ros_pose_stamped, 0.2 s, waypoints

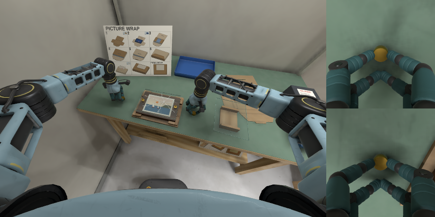R 506 -171 17, 0 0 -100, -1 100 0, 16, tips 19 -16 130, 19 16 130, -19 5 126, -19 -5 126. L 594 266 16, 0 0 -100, -99 -14 0, 16, tips 19 16 130, 19 -16 131, -19 -4 126, -19 5 126. Base. Head 0 55. Camera 127 0 575, 57 0 -82, 0 -100 0
right_pose: {position: {x: 0.5062, y: -0.1715, z: 0.0170}, orientation: {x: -0.007, y: 1.000, z: 0.002, w: 0.000}}
right_gripper: {position: 0.0157}
right_thumb: {thumb_x: 0.0191, thumb_y: -0.0157, thumb_z: 0.1295}
right_index: {index_x: 0.0186, index_y: 0.0162, index_z: 0.1302}
right_middle: {middle_x: -0.0186, middle_y: 0.0046, middle_z: 0.1257}
right_ring: {ring_x: -0.0186, ring_y: -0.0048, ring_z: 0.1258}
left_pose: {position: {x: 0.5939, y: 0.2664, z: 0.0162}, orientation: {x: 0.754, y: -0.656, z: -0.002, w: 0.001}}
left_gripper: {position: 0.0157}
left_thumb: {thumb_x: 0.0185, thumb_y: 0.0160, thumb_z: 0.1296}
left_index: {index_x: 0.0186, index_y: -0.0159, index_z: 0.1305}
left_middle: {middle_x: -0.0186, middle_y: -0.0045, middle_z: 0.1260}
left_ring: {ring_x: -0.0186, ring_y: 0.0049, ring_z: 0.1258}
base: {forward: 0.0000, left: 0.0000, turn_left: 0.000}
head: {pan: 0.001, tilt: 0.961}

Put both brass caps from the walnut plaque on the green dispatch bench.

right_pose: {position: {x: 0.5067, y: -0.1719, z: 0.0172}, orientation: {x: -0.008, y: 1.000, z: 0.002, w: 0.000}}
right_gripper: {position: 0.0201}
right_thumb: {thumb_x: 0.0191, thumb_y: -0.0193, thumb_z: 0.1296}
right_index: {index_x: 0.0186, index_y: 0.0196, index_z: 0.1303}
right_middle: {middle_x: -0.0186, middle_y: 0.0079, middle_z: 0.1259}
right_ring: {ring_x: -0.0186, ring_y: -0.0083, ring_z: 0.1259}
left_pose: {position: {x: 0.5936, y: 0.2661, z: 0.0164}, orientation: {x: 0.755, y: -0.656, z: -0.003, w: 0.002}}
left_gripper: {position: 0.0203}
left_thumb: {thumb_x: 0.0186, thumb_y: 0.0195, thumb_z: 0.1298}
left_index: {index_x: 0.0186, index_y: -0.0195, index_z: 0.1306}
left_middle: {middle_x: -0.0186, middle_y: -0.0080, middle_z: 0.1263}
left_ring: {ring_x: -0.0186, ring_y: 0.0083, ring_z: 0.1261}
base: {forward: 0.0008, left: -0.0001, turn_left: 0.000}
head: {pan: 0.002, tilt: 0.959}
